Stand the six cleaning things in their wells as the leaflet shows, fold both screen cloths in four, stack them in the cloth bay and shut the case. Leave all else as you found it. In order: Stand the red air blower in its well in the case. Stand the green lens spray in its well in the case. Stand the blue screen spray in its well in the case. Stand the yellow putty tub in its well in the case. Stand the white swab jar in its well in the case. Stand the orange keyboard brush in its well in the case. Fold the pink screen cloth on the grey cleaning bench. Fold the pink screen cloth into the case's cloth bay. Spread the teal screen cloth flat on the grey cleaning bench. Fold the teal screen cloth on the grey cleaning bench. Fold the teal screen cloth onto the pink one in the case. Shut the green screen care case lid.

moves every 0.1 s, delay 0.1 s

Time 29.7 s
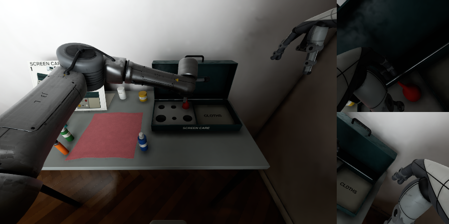C542 R597537353500600500499500600104t509490633i526612635m507613635r489543571e631489244 L521599396500600501502501400056t513485634i526414635m507413635r489457571e441534334 E500542

L445491486e449490492
L443497486e447494489
L443500486e447496486
L444500485e448497483
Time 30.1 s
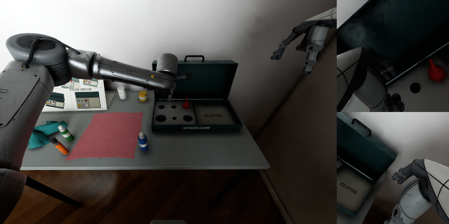C542 R597536353500600500499500600104t509490633i526612635m507613635r489543571e631489244 L500596390500600501502501400056t513485634i526414635m507413635r489457571e420528330 E500542

L443501485e451498481
L443501485e452498478
L443501485e453499475
L444501484e454499472
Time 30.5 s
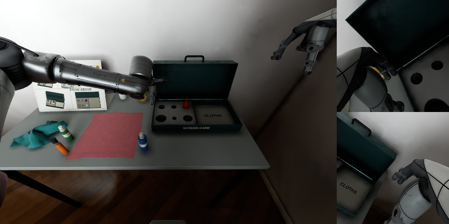C542 R597537353500600500499500600104t509490633i526612635m507613635r489543571e631489244 L477596384500600501502501400056t513485634i526414635m507413635r489457571e399527322 E500542

L444500483e456499469
L445500481e458498466
L446501480499500500500
L446500479
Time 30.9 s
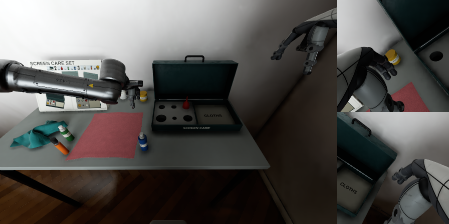C542 R597537353500600500499500600104t509490633i526612635m507613635r489543571e631489244 L454596377500600501502501400056t513485634i526414635m507413635r489457571e380526308 E500542

L446500479
L447500478
L447501478e471496454
L447500478e475495453
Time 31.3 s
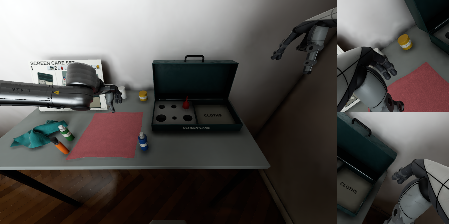C542 R597536353500600500499500600104t509490633i526612635m507613635r489543571e632489244 L432597368500600500501500400056t513485634i526414635m507413635r489457571e365526290 E500542

L447500478e478496452
L447500478e481497452
L447500478e484497452
L448500478e488497454
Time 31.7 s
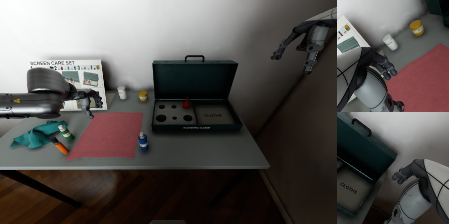C542 R597536353500600500499500600104t509490633i526612635m507613635r489543571e631489245 L410597359500600500501500400056t513485634i526414635m507413635r489457571e355525269 E500542

L448501478
L448501478
L448500479
L451502480
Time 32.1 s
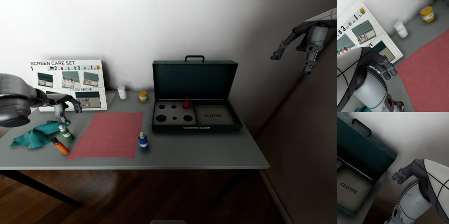C542 R597536353500600500499500600104t509490633i526612635m507613635r489543571e632489245 L389598350500600500501500400056t513485634i526414635m507413635r489457571e351523249 E500542

L463507484
L477511490
L490509495
hold
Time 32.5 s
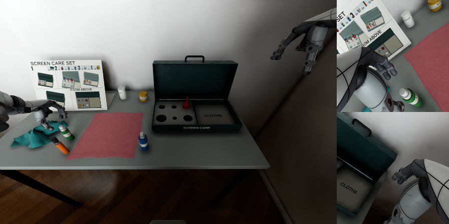C542 R597536353500600500499500600104t509490633i526612635m507613635r489543571e632489245 L375601345500600500501500400056t513485634i526414635m507413635r489457571e351523238 E500542

hold
hold
hold
hold
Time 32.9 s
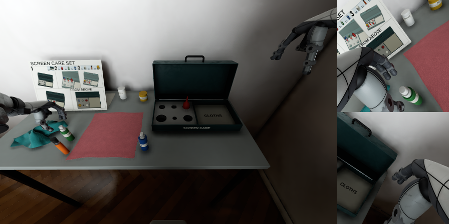C542 R597536353500600500499500600104t509490633i526612635m507613635r489543571e631489245 L375602345500600500501500400056t513485634i526414635m507413635r489457571e351523238 E500542

L501499500
L502499500
hold
hold
hold
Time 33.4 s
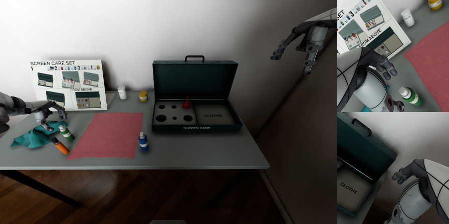C542 R597536353500600500499500600104t509490633i526612635m507613635r489543571e631489245 L375602345500600500502500400056t513485634i526414635m507413635r489457571e351523238 E500542

L503506497
L505514495
L505520495
L502522497
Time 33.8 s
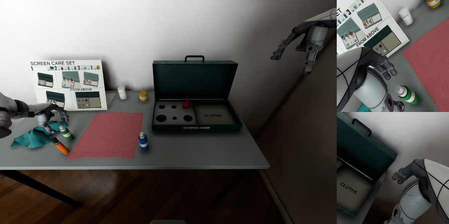C542 R597536353500600500499500600104t509490633i526612635m507613635r489543571e631489245 L376605344500600500502500400056t513485634i526414635m507413635r489457571e351523239 E500542

L501523499
L500522499
L500514499
hold
